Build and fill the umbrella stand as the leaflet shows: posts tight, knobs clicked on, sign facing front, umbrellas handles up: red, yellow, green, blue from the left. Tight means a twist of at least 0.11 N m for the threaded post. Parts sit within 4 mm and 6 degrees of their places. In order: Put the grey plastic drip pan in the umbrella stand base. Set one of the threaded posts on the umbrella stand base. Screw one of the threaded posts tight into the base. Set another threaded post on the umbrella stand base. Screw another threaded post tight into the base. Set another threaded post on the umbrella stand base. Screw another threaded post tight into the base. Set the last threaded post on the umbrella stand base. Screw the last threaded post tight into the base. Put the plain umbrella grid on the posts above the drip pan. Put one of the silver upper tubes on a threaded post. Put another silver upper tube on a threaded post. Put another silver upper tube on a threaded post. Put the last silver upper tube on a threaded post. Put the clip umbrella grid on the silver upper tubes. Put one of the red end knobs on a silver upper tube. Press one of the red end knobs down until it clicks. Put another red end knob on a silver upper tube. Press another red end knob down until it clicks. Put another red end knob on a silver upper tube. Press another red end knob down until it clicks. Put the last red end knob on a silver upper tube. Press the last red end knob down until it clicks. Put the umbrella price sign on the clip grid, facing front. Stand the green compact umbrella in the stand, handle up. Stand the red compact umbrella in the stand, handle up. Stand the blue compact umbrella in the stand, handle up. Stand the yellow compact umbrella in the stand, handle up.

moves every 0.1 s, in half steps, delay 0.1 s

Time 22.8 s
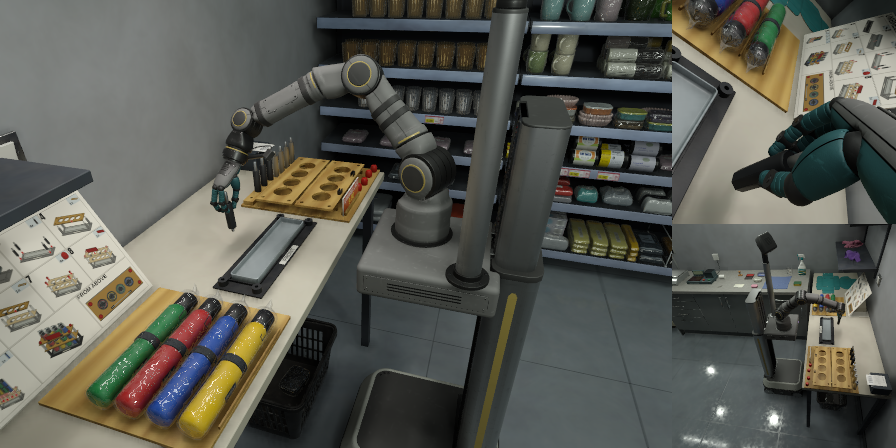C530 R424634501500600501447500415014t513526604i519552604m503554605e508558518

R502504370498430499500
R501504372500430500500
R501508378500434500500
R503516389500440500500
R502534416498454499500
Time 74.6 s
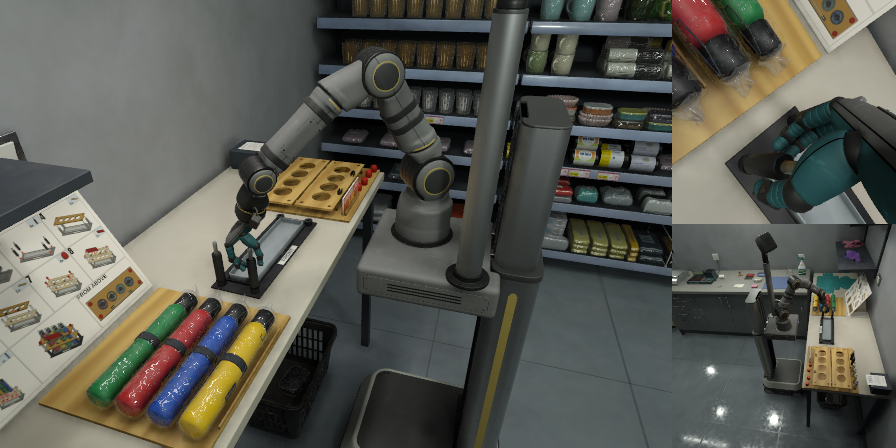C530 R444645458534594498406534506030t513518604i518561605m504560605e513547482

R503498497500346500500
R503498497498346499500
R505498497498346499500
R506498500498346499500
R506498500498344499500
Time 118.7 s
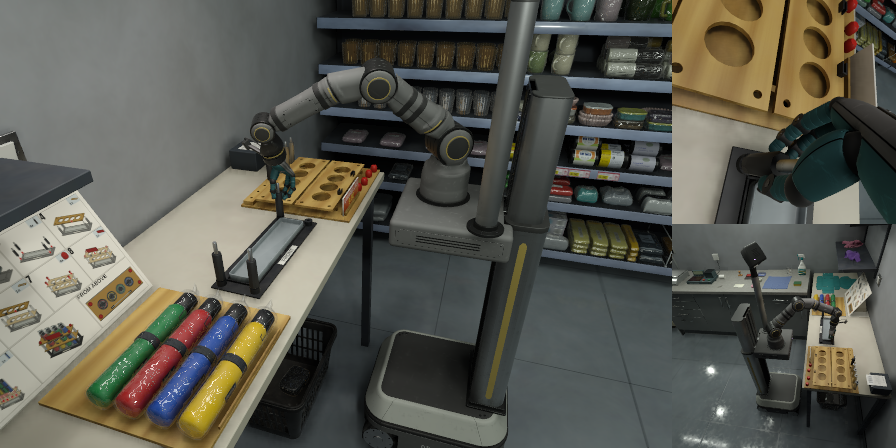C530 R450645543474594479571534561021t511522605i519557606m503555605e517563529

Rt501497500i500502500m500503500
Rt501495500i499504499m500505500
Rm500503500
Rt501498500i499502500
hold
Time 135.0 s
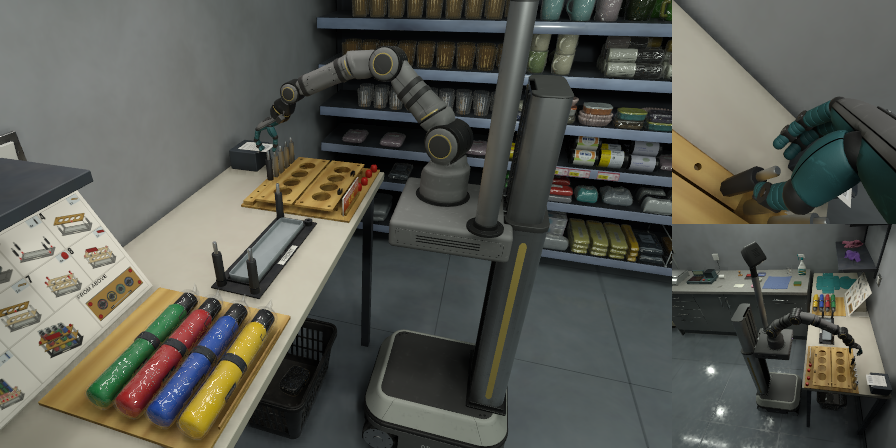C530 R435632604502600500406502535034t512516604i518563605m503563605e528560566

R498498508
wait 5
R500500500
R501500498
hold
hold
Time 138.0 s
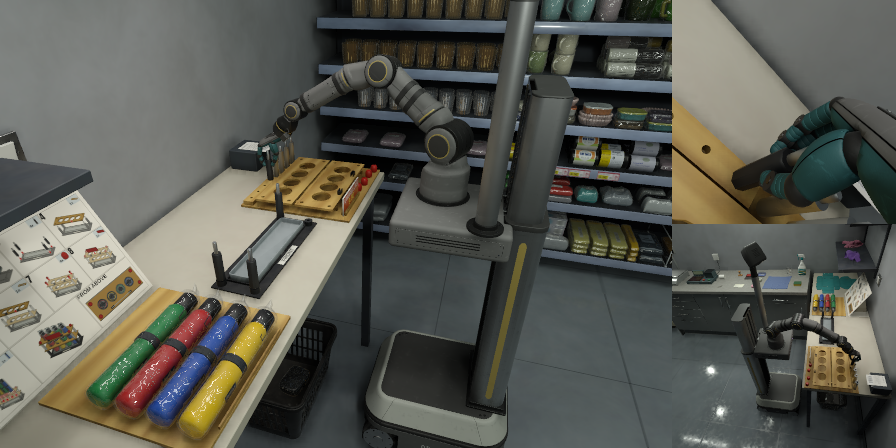C530 R435647606500600500405500531016t513526603i517554605m503555605e525567572

Rt503523491m500492497
hold
Rt503524490
R502484501t503525489i497483493m500491497
R502460501
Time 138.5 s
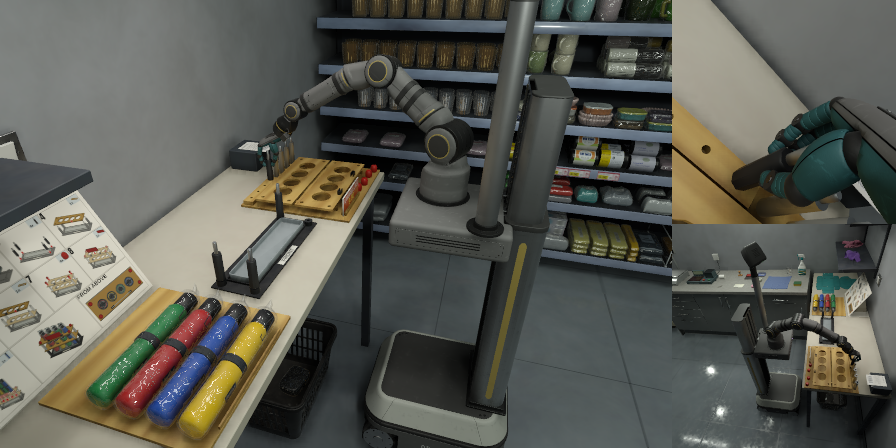C530 R435647606500600500405500531015t512527604i519553605m503555605e525567572

R504438493500494500500
R512430478500484500500
R522444456500468500500t503521491i500487495
R533466436500454500500t502516495i500490497m502492497e554474523
R540484422498442499500t502519493i500489496e556482531
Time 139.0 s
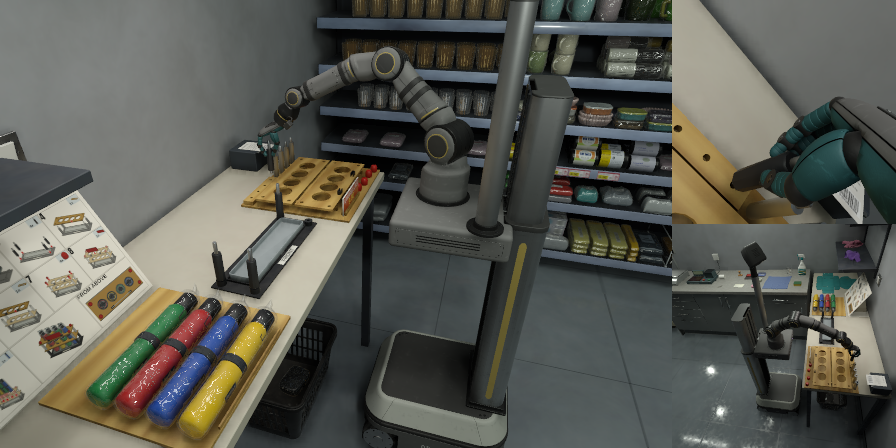C530 R437636601500600500402500521014t513527603i517552604m502555605e530562571

R544494414500434500500t502522491i500487495m501490496
R546498411500432500500t503525489i499485494
R547498409500430500500i499485494m501489495
R548498407498430499500
R548500407498430499500
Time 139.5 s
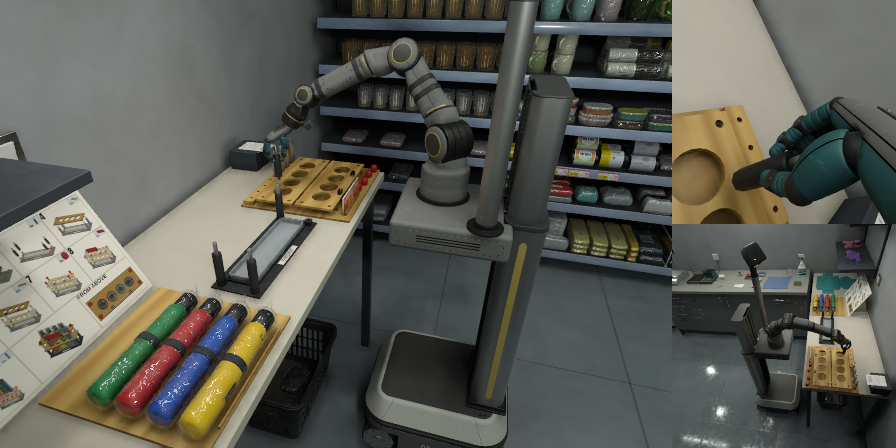C530 R446635584500600501403500476014t513527603i518552604m503555605e541559577

R548500407498430499500
R548500407498430499500
R548500407498430499500
R548502407498430499500
R548502407498430499500
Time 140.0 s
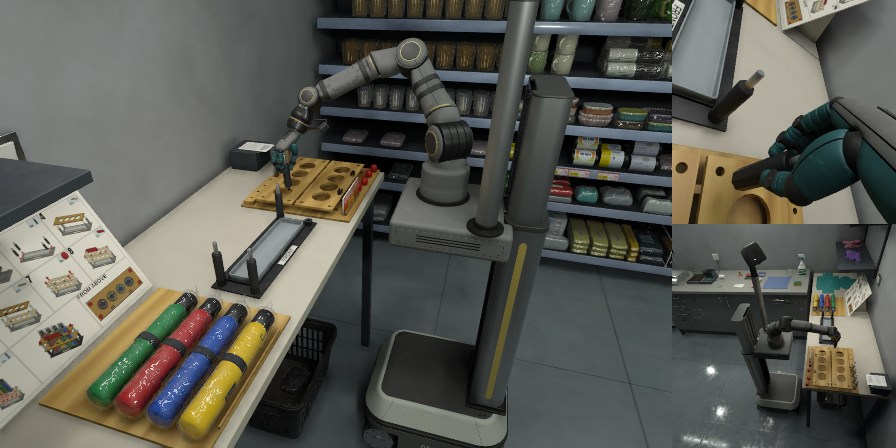C530 R455635565499600500426500433014t513527603i518552604m503555605e546560582

R548502407500430500500
R548500407500430500500
R548500407500430500500
R546502413498434499500
R542508420499440498500
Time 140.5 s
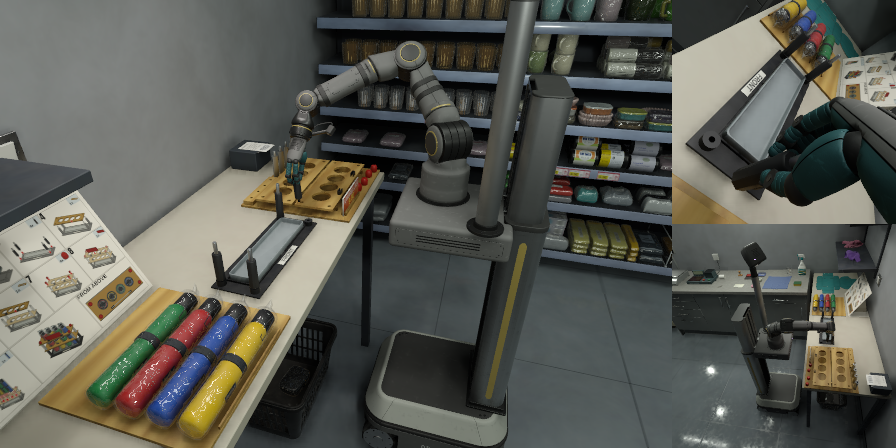C530 R465636546499600500466500406014t513527603i518552604m503555605e545562583

R534522435499450498500
R525540453500464500500
R516544471500478500500
R508530486
hold
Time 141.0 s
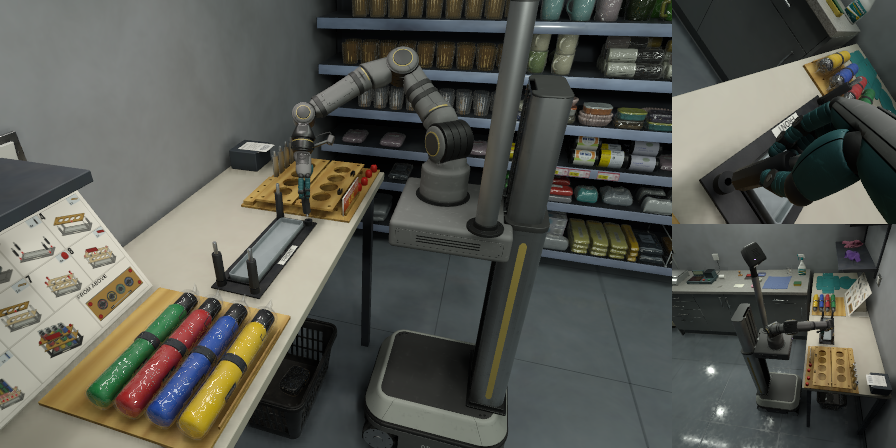C530 R471642535499600500494500400014t513527603i518552604m503555605e539566583

hold
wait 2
R503502505498500499500
R504504507496500499500
R504506507
R501506504496500499500
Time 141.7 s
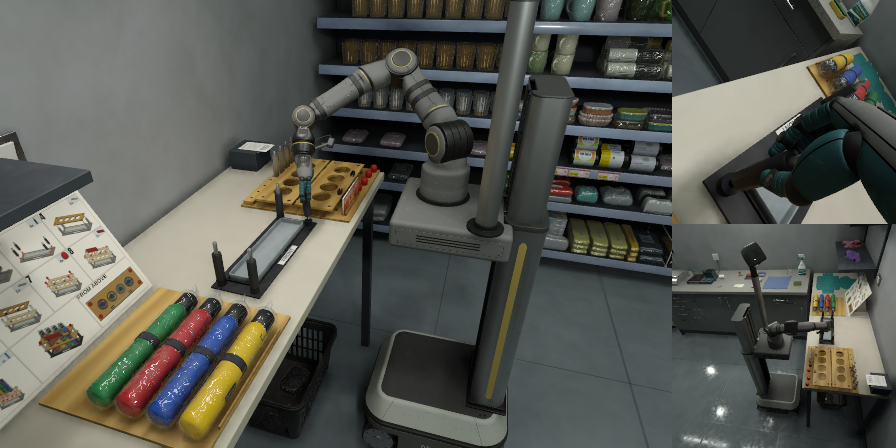C530 R471643535500600499495499400014t513527603i518552604m503555605e539567584

R498508499
R498508499
R498510499
R500512500t502524490i499486495m501488495
R502514501
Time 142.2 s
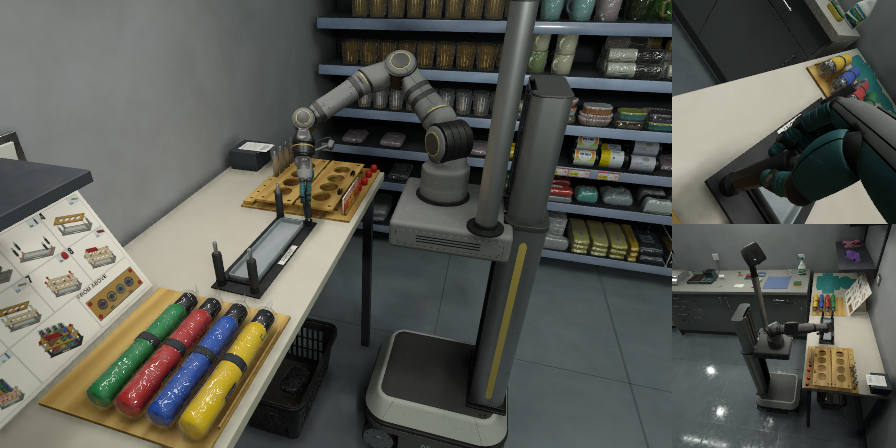C530 R471644535500600497495497400014t513527603i518552604m503555605e538568585

R501516502
hold
hold
Rt504525489i498486494m500490496
hold
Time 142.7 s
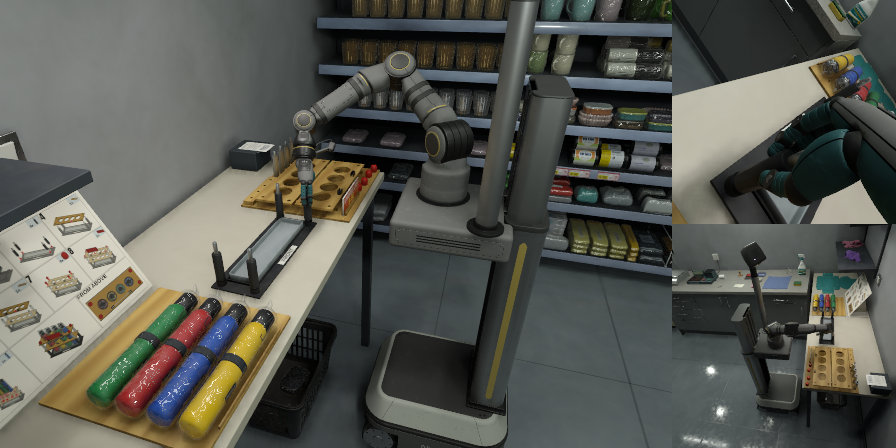C530 R472646535500600497495497400014t513527604i519551605m504555605e538569585

hold
R496502499500540500500t503523490i499487494m501492497
R495502497500580500500
R495502495500618500500t502522491i499488495
R495502495500630500500t501517494i498491497m501494498
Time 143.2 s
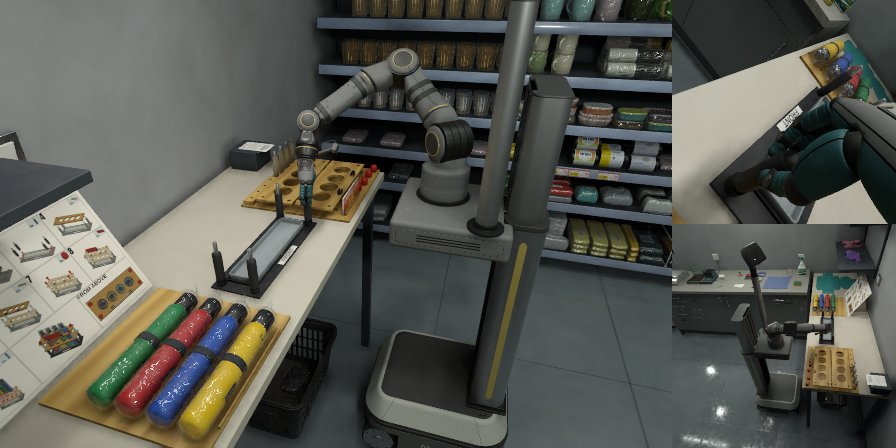C530 R472646535500600497479497402014t514527604i519551604m503555605e541566585

R495504497499602502500t500506498i499497499m500498499
R496504499499560502500t500501500i500501500m500501500
Rt500500499i501502500m500502500
Rt500500499i500503500m500503500
Rt500499499i500503500m500503500
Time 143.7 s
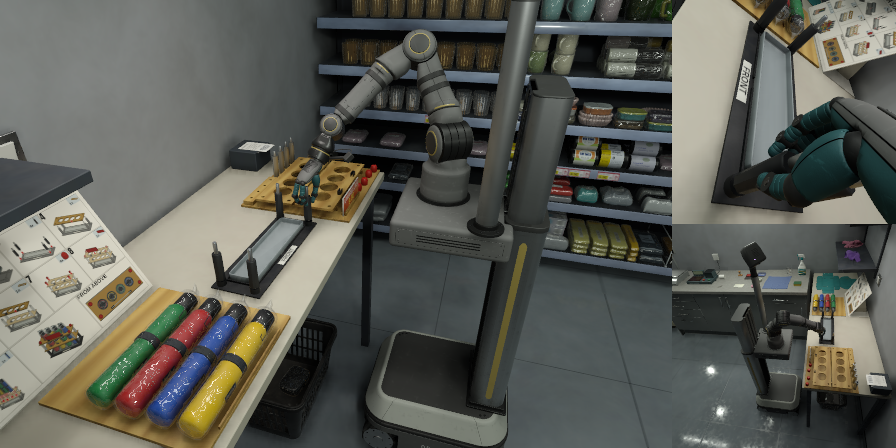C530 R472646534498600498427498432017t513524604i519552604m503555604e549553575

Rt500495500i500506500m500505500
Rt499494501i500505501m500503501
R498498501502492499500i499505501
R494492500510452492500t499498501
R490488499520408487500
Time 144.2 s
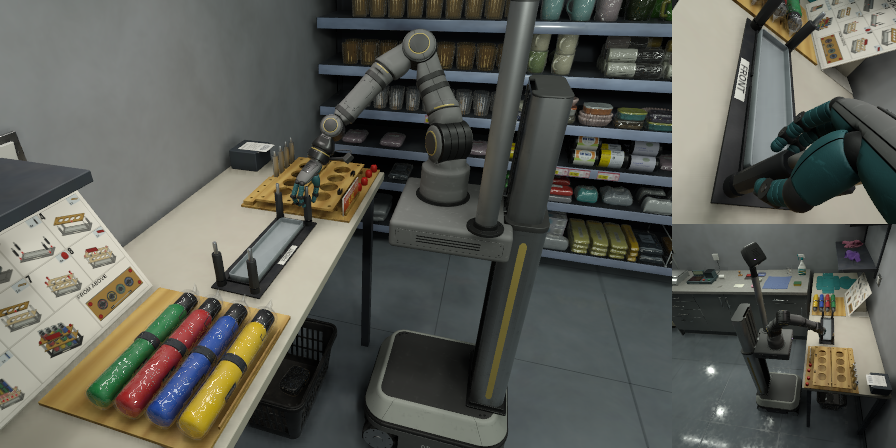C530 R471647534498600499427498432029t513518604i519559605m503560605e549553575

R492492500528374487500
R496496501532358490500
R502500501535354495500
R504500501533352501500
R506500500531350508500
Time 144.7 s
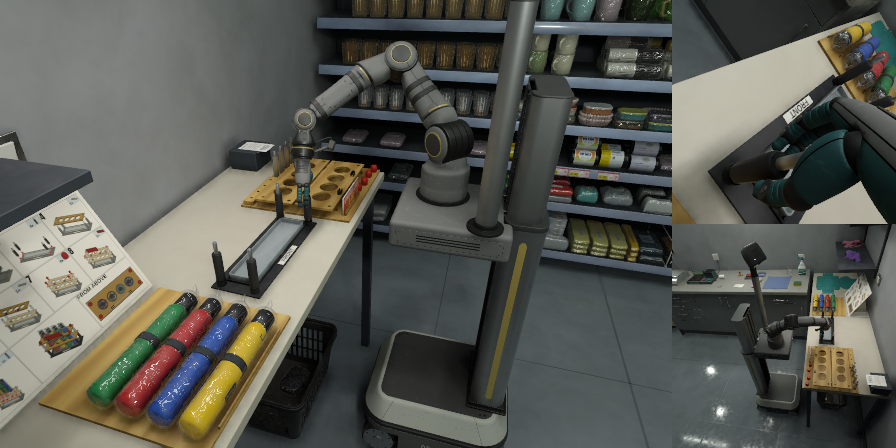C530 R470645534499599516498516401030t513518605i518560605m503560605e535562577

R506500502528358512500t500504500i500498500m500497500
R504498501520396510500t500506500i500495500m500495500
Rt500506500m500495500
R502498501t500505500i499500500m500495500
Rt500501500i500498500m500499500
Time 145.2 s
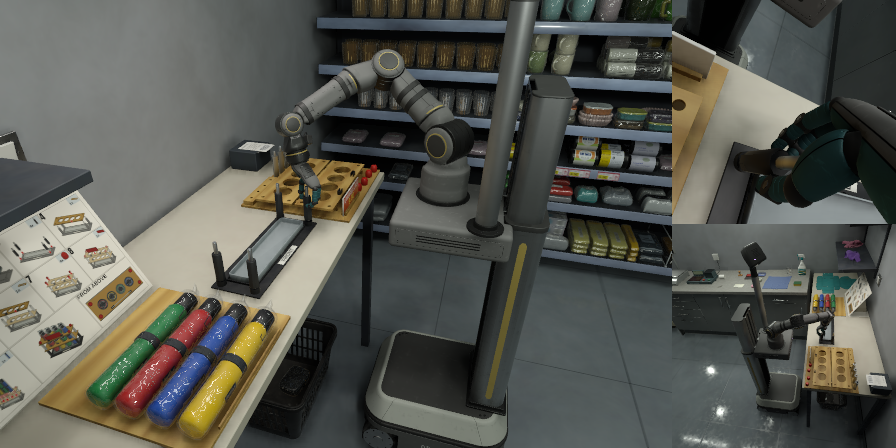C530 R471645534475594522570533437022t513523605i518558606m503556605e527566573

Rt501509497i500492498m500498499
Rt502517494i500485496m500495498
Rt501512496i500490497m500497498
R499500502500508500500t501509497m500499499
R500500500499548502500t501511496i499490497m501498499
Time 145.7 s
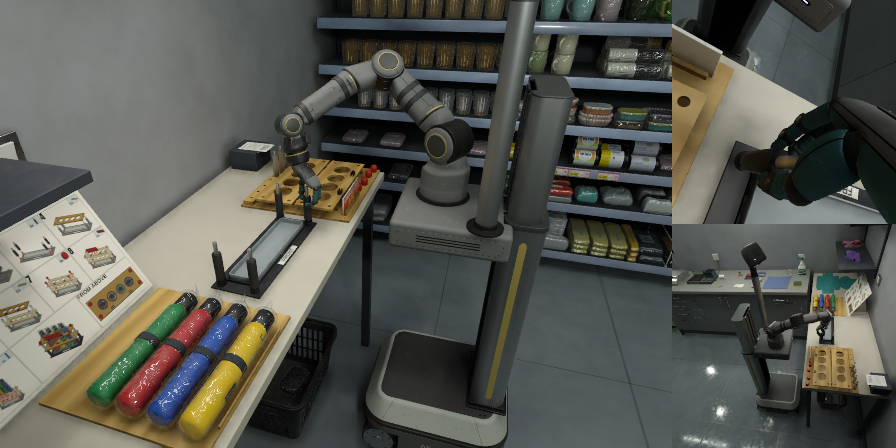C530 R471645535475594522571534439018t513525604i518557605m503553604e527565572

R496498499499594502500t501514495i499488497e523478500
R494498498499630502500t502516495m500497499
R492498498500646500500t503518494i499487496m500496499
R492498498500652500500t504520493i499485495m500495498
R492498500500654500500t504518494i499487496m500497499
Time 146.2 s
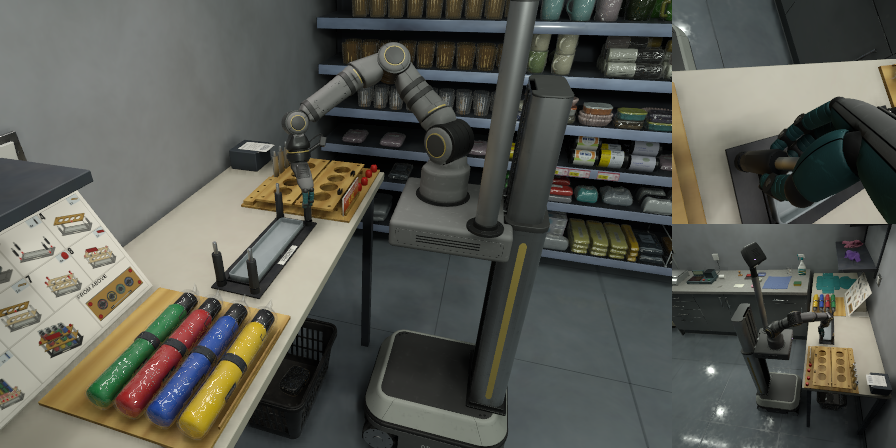C530 R470645535495594534513535407017t511525604i518556605m503553604e531561571

R492498500498654501500t504516495i499490497m500498499
R493498502499654502500t504519493i499488496
R493498502499654502500t505522492i499487496m501497499
R493498502499654502500i499486496
R495498503499656502500
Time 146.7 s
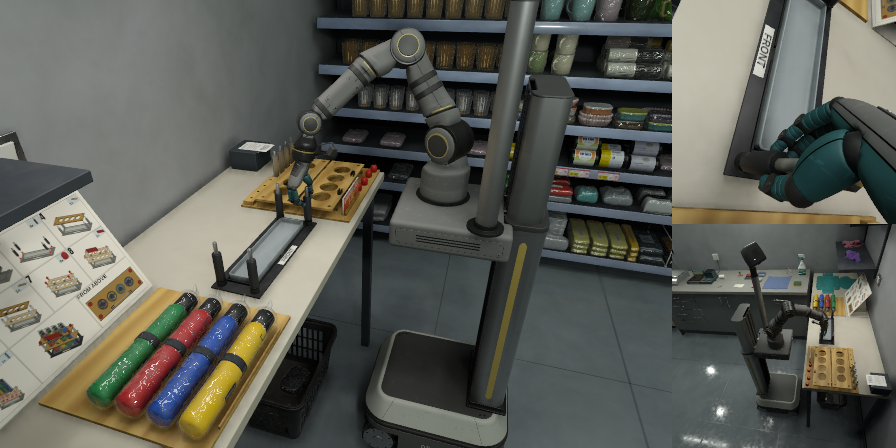C530 R470646535529594520424535445017t511524604i518555605m503552604e538550559

R495498503499656502500t506523491i499487496m500497499
R498498501499654502500
R498498501499654502500
R498498501501654502500
R498498501502654501500e485506471
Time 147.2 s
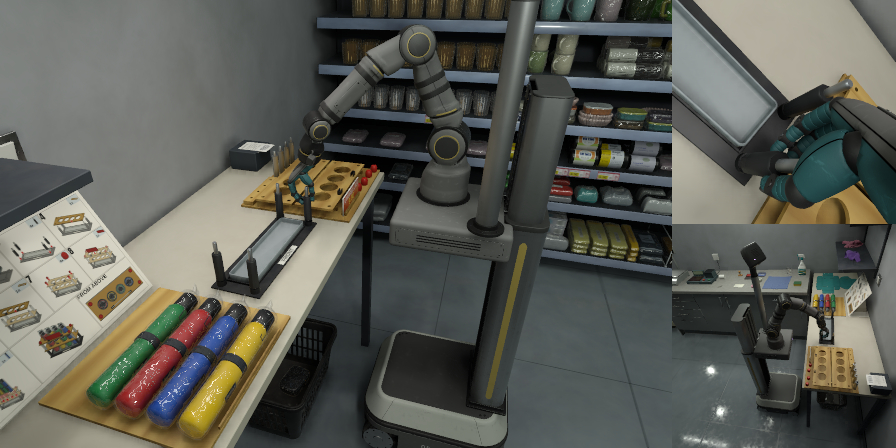C530 R471646536531594484416535542017t510524604i517555605m503552604e541545544

R498498501502654501500
R499498502502656501500
R500498500500656500500
R502500499500656500500t509522492i500486495m501495498
R503500497500654500500
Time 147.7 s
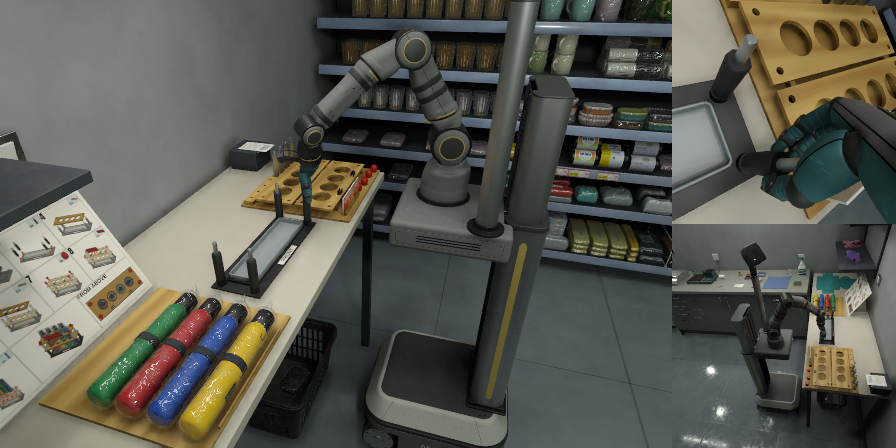C530 R471645536500594466499534594017t510525604i517556605m503554604e537546539

R503500497501646498500
R501500498501606498500
hold
R498500501498524499500
hold
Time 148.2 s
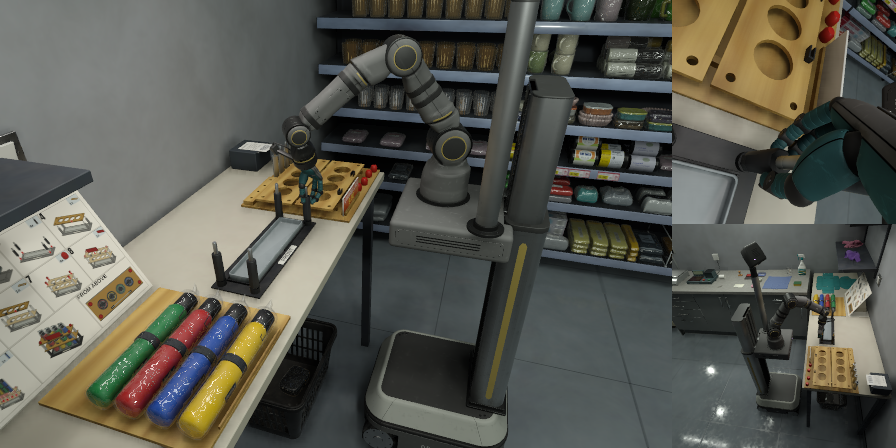C530 R471645535476594476565534568017t512526604i518557605m503554604e532550536

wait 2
Rt503511497i499492498m500497499
Rt499500500i500499500m500499500
Rt500499500i500501500m500501500
Rt501499500i500501500m500502500
Rt501498500i500502500m500503500
Rt501498500i500502500m500503500
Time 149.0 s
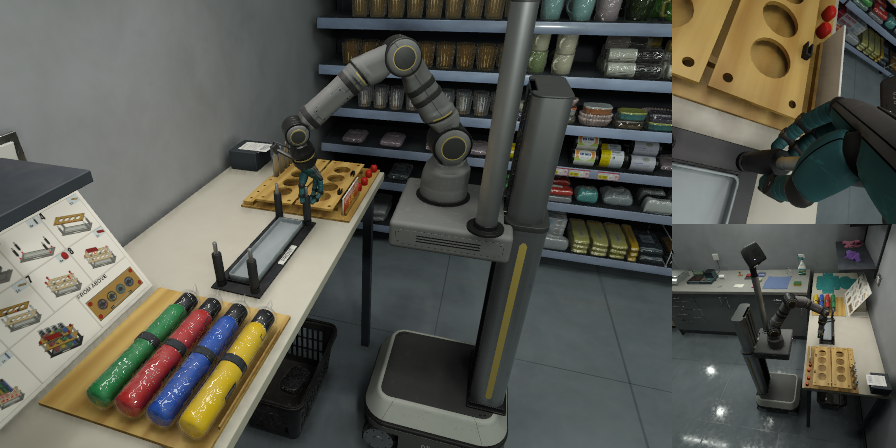C530 R471645535475594476567534566020t511524604i518559605m503554604e531550537

Rt501496500i500504500m500505500
Rt500497500i500503500m500503500
Rt500497500i500501500
Rt500498500i500498500
R499498502500474500500m501501501
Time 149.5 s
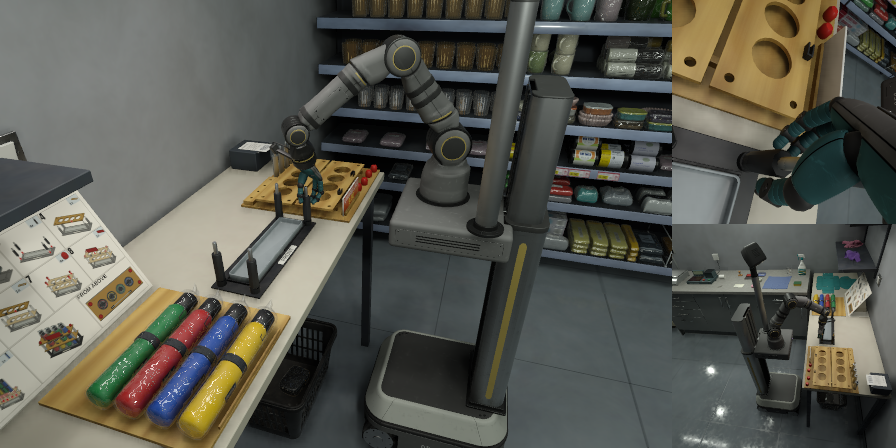C530 R470646535476594476567534566029t512520604i518563605m503559604e531550537

R497498503500428500500
R495498505500384500500
R493500504500360500500
R493500502502350501500
R494498500502346501500
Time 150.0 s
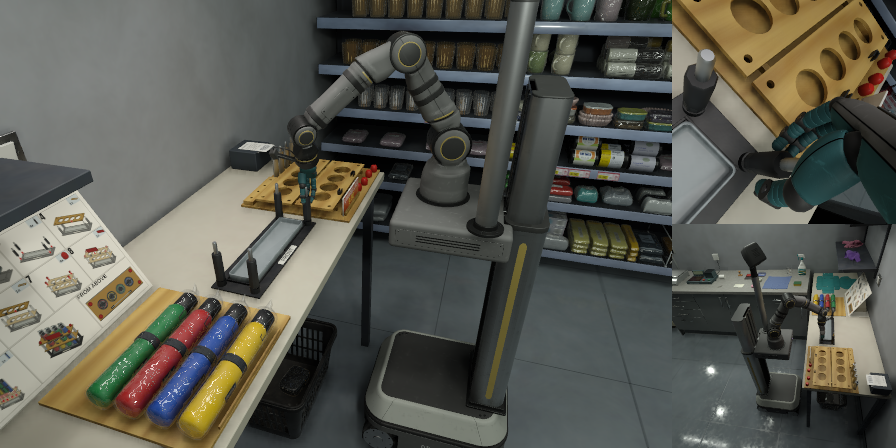C530 R470646535494594466516535592029t512519604i518561605m504560605e534548537

R494498498502344501500
R494498498502346501500
R495500497500346500500
R495500495500346500500e512496540
R497500495500346500500
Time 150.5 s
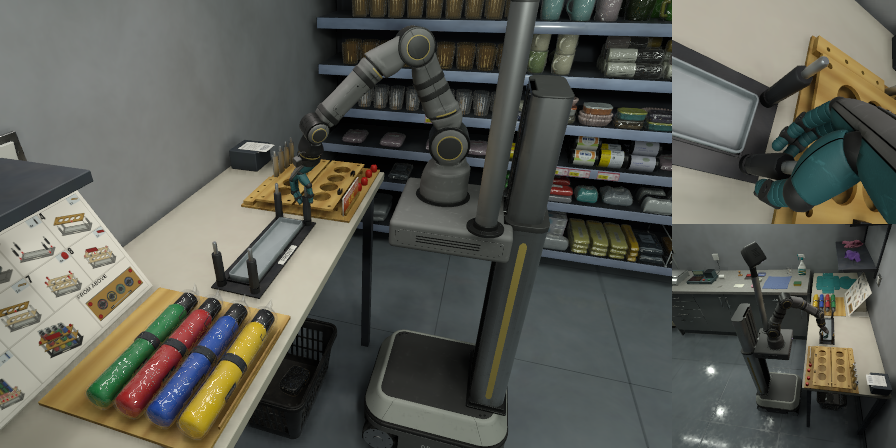C530 R470645535528594479425535557029t512519604i518561605m504560605e540545541

R499500496502346501500
R499498496499346502500
R501498496499344502500
R501498496498344501500
R503498497498344499500e476546591
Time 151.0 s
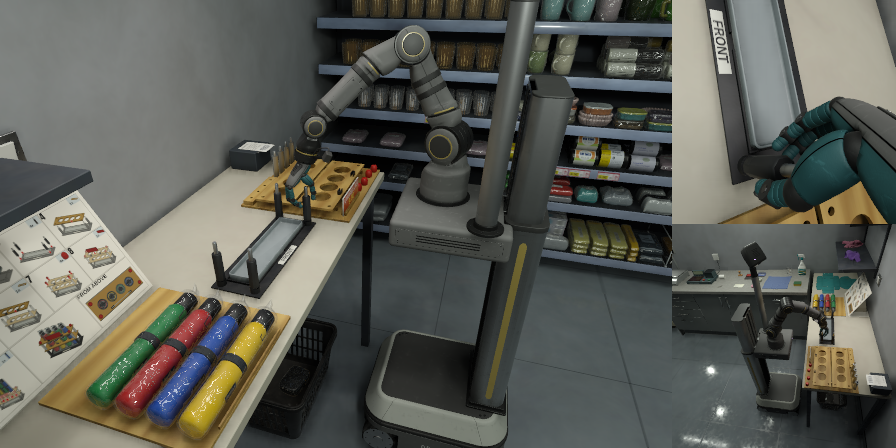C530 R470646534531594515415535461029t512519604i518561605m504560605e539547552

R505498497498346499500
R506498500498346499500
R506498502498346499500
R506498502500346500500
R505498503500346500500
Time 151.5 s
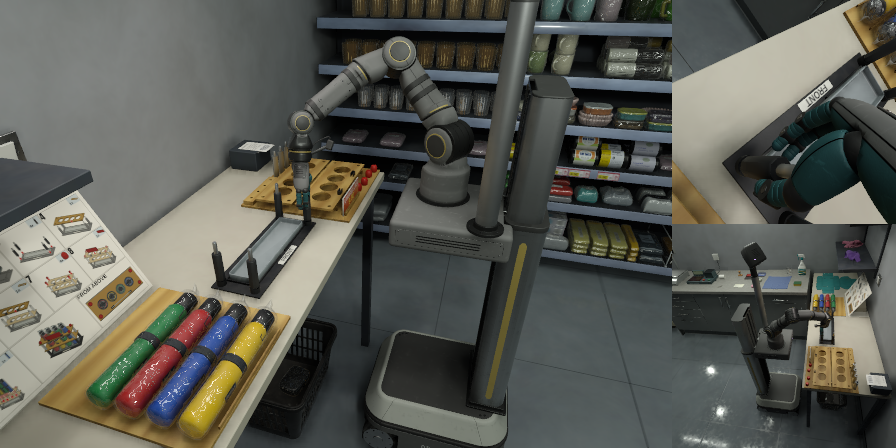C530 R471646534502594535496535406030t513518604i518561605m504560605e534557568

R507500504500346500500
R505500505500372500500t500504500i500495500m500495500
R503500503500418500500
Rt500504500i500494500m500495500
Rt500499500i500499500m499500500
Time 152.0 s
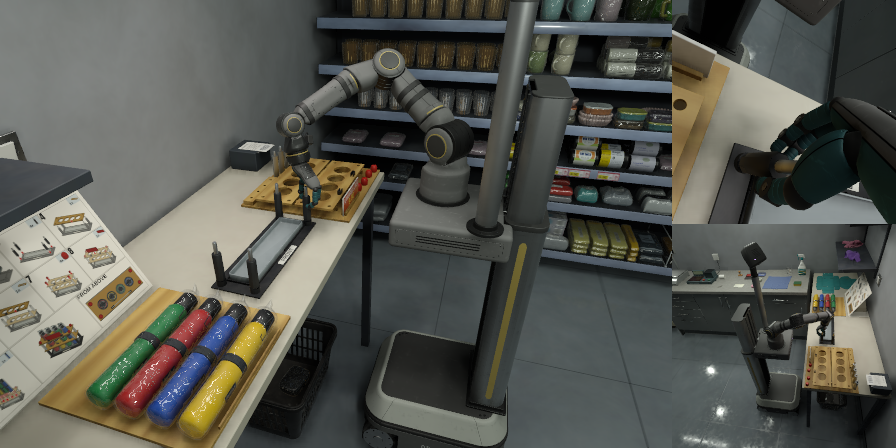C530 R471645535474594523569534436023t513521604i518557606m504556605e527565572

Rt501508498i499494498m500498499
Rt501517495i499489496m500495498
Rt502524492i499485495m500493497
hold
R500498500500526500500t502523492i500485495m500495498
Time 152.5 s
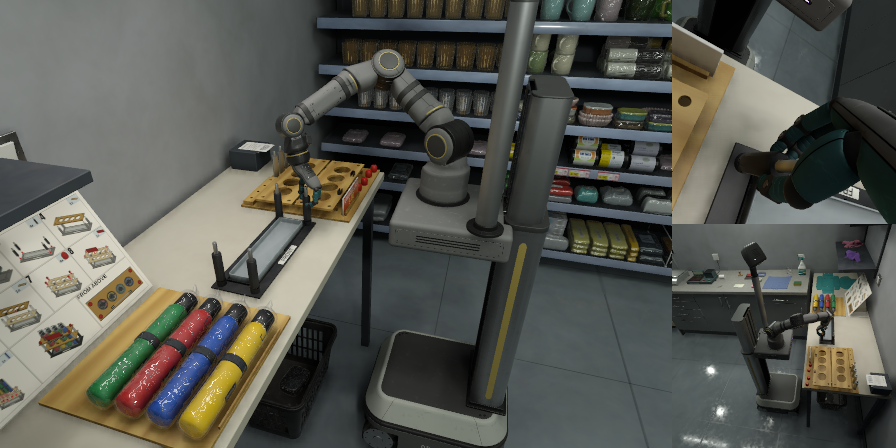C530 R471646535474594522571534439018t513523604i517555605m503552604e527565572

R499498498500572500500i500484495
R495498497500614500500
R493498496500640500500e532462488
R492498498500650500500
R492500500499654502500
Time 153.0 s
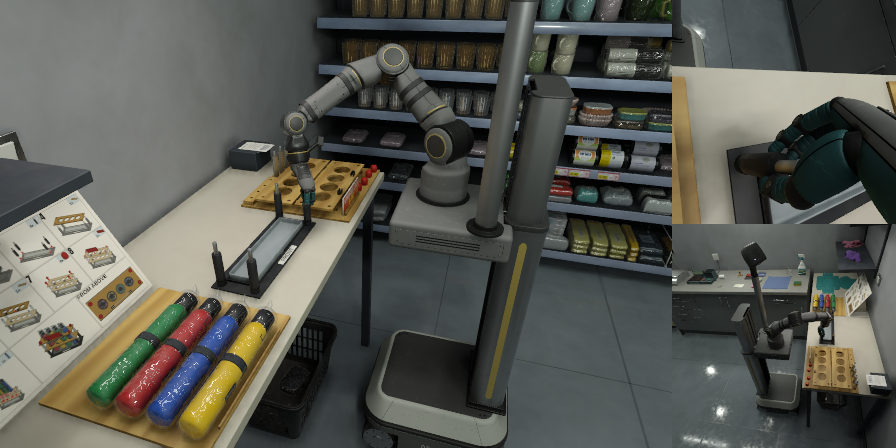C530 R470646535492594534523534409017t510523604i519553605m503552604e530562571

R494500500499654502500t506523492i498486495
R493500502499656502500
R495498503499656502500
R497498503499656502500
R497498503499654502500t508524492
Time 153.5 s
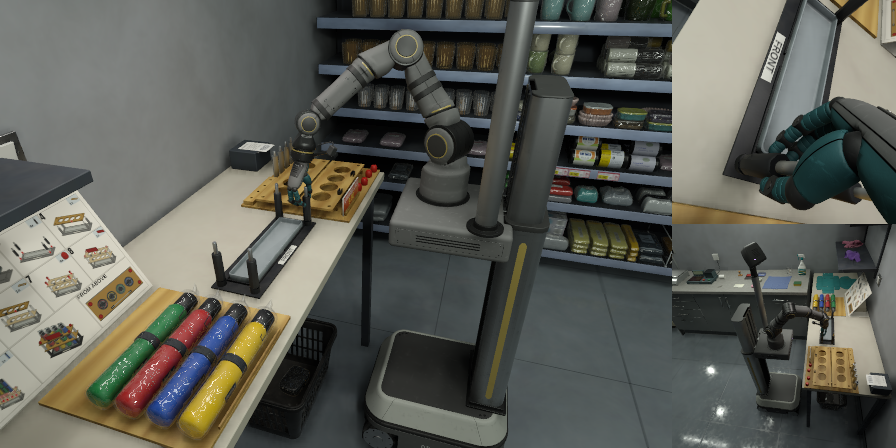C530 R470646535526594523430535438017t510523604i518553605m503552604e537551561

R499498504499654502500
R501498504499654502500
R501500502499656502500
R501500502500656500500
R502500501500656500500t509522491
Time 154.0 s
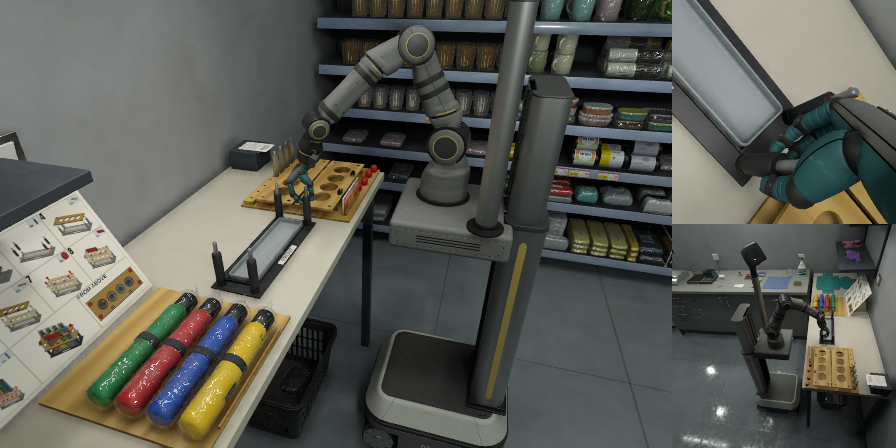C530 R470646536532594488412535533017t510524604i518554605m503553604e541545545

R504500501500656500500
R504500499502654501500
R504500499502654501500t508522492i498483494m501494498e469514484
R503500497500654500500
R503500497500656500500
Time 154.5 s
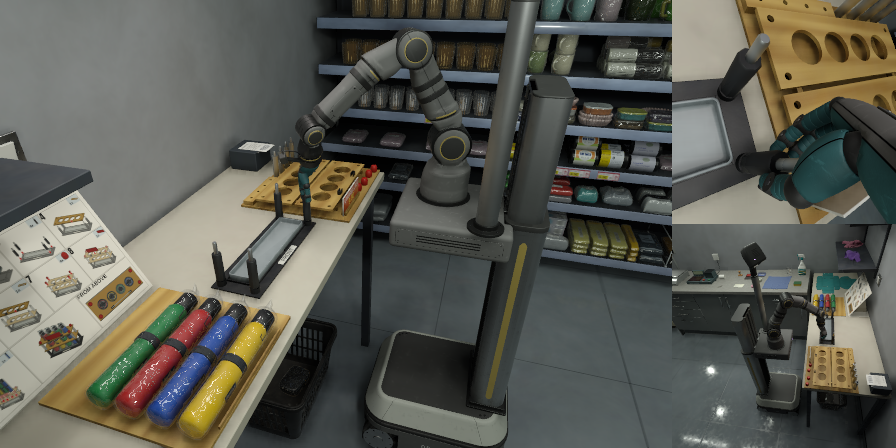C530 R471646536504594466488534593017t512524604i517555606m503553604e538546538

R503500495498656499500
R502500494500630500500
R499500498498582499500
R498500499t503521492
R498500501498514499500
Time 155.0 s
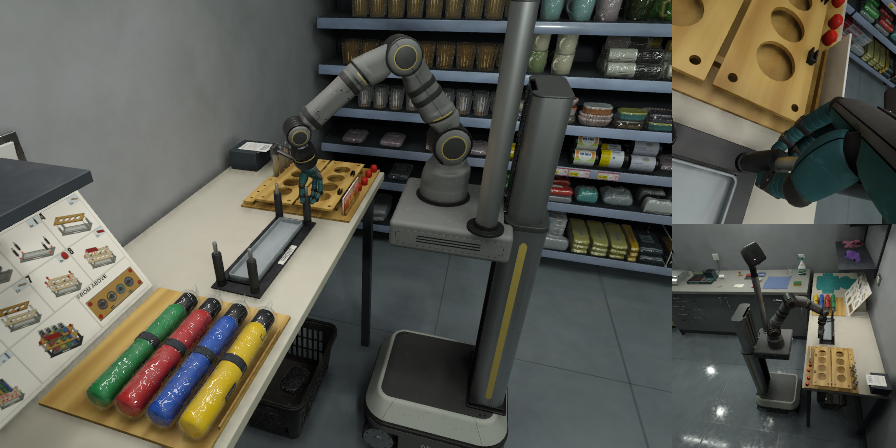C530 R471646535477594476564534569017t515525604i516556606m503552604e532549536

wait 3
Rt501516495i500486496m501496499
Rt500505499i500495499m500499500
Rt500499500i500501500m500501500
R496500501t500499500i500501500m500502500
Rt500499500i500502500m500503500
Rt501498500i500502500m500503500
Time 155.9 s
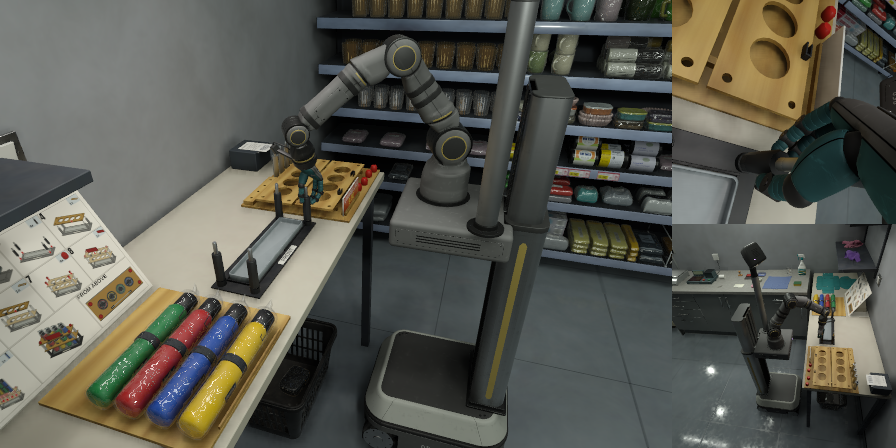C530 R471646535476594476567534566021t514522604i517558606m503553604e531550536

Rt500496500i500504500m500505500
Rt499496500m501506500
Ri501502499m501505501
Ri501499499
R501500502500492500500t499499500i501499500m500501501
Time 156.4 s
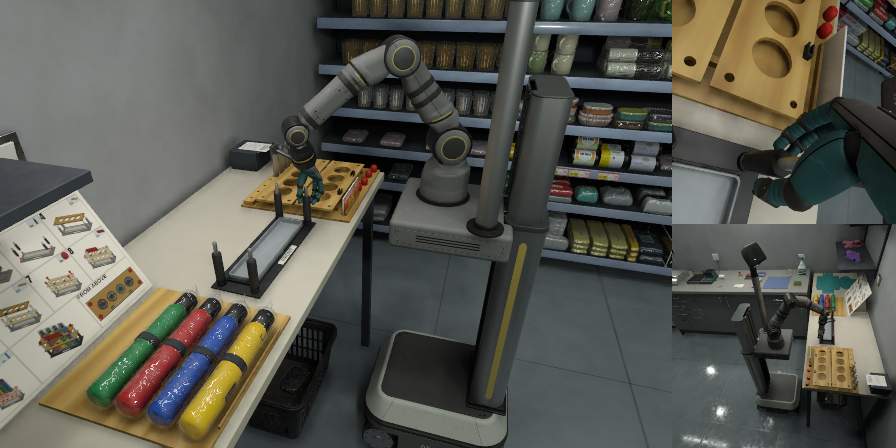C530 R470646535476594476567534566030t514519604i517562605m503560605e531550536

R499500504500452500500
R495500503500404500500
R493498504500370500500
R493498502502352501500
R493498502502348501500
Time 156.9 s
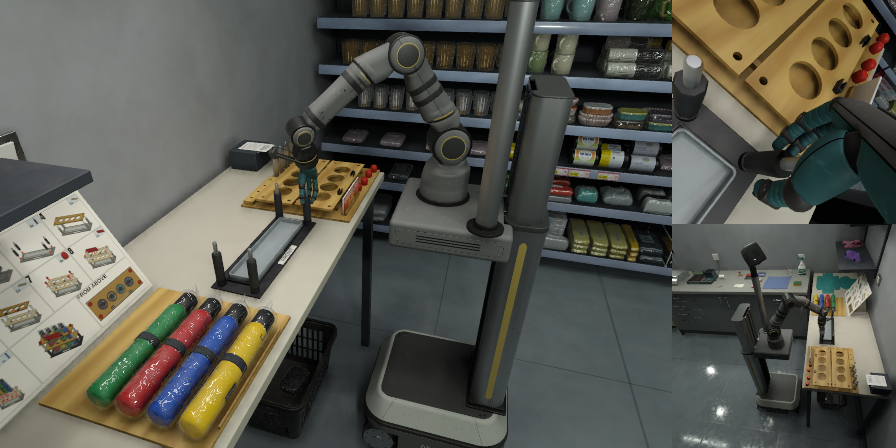C530 R470646535491594467526534590031t513518604i518561606m503561605e533548537

R494498498502346501500
R492498498500346500500
R494498498500346500500
R495500497500346500500
R497500495502346501500e511500544
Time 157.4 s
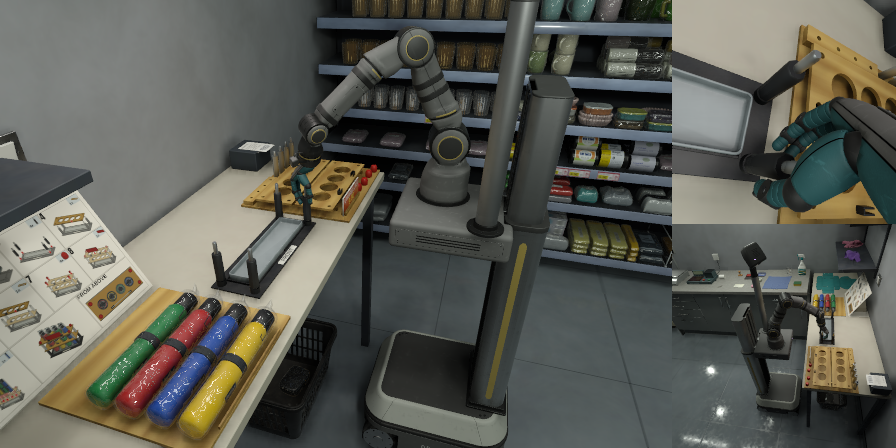C530 R470646535525594476432535565031t513518604i518561606m503561605e539545540

R497500495501344502500
R499500496499344502500
R499498496499344502500
R501498496500346500500
R503498497498346499500
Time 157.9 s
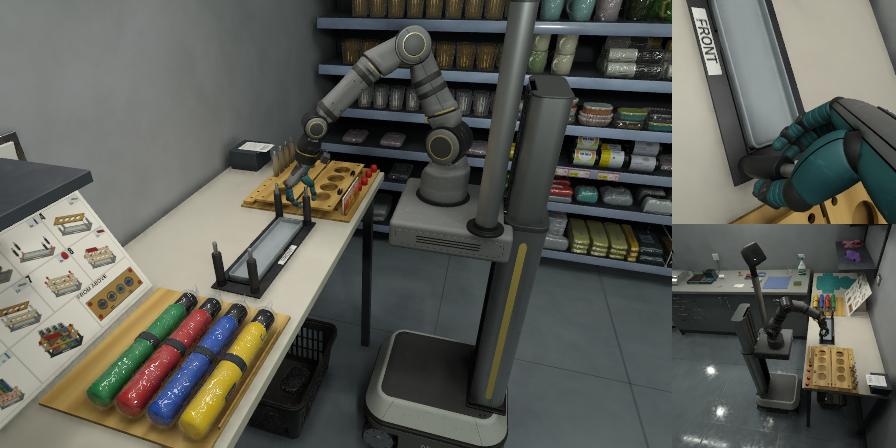C530 R470646534533594512411535470031t513518604i518561606m503561605e540546551

R505498497498346499500
R505498497498344499500
R506498500498344499500
R506498502498346499500
R507498504500346500500
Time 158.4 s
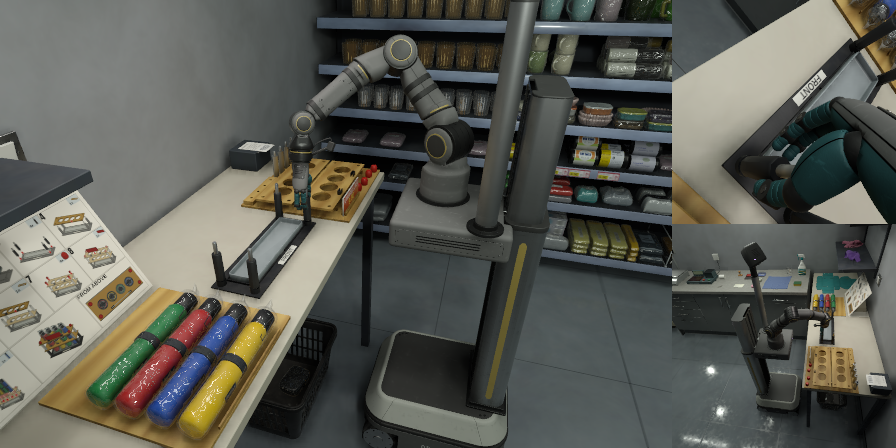C530 R470646534505594534486535407031t513518604i518561606m503561605e534555566

R507500504500346500500
R505500503500354500500t500502500i500496500m500497500e466546520
R503500503500394500500t500504500i500494500m500495500
R501498502500440500500t500504500i500494500m500495500
Rt500504500i500494500m500495500
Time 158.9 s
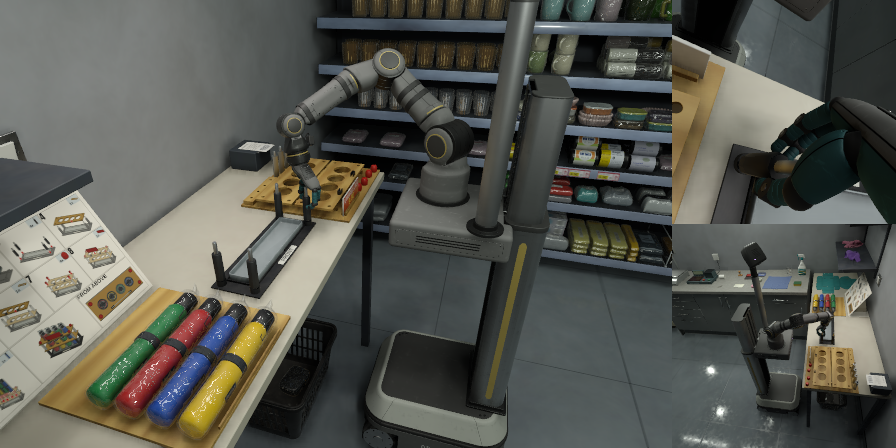C530 R471646535475594524568534435025t513520604i518557606m503558605e527565572

Rt499500500i500498500m500499500
R499500502t500508498i500493498m500498499
Rt501518495i499487496m500496498
Rt502524492i499484494m500493497
R500500500500508500500i499484494
